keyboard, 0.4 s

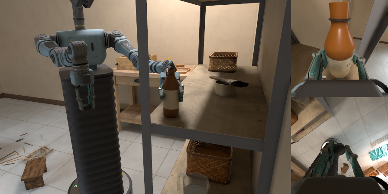R -263 321 860, 1 100 0, -81 1 -59, 32. L 89 268 789, -5 25 -97, -100 0 5, 60. Camera 1454, -1 33 95, 100 4 0

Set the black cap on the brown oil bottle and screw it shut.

R> k1 q35 x32 L> a5 r22 w9 e3 x9
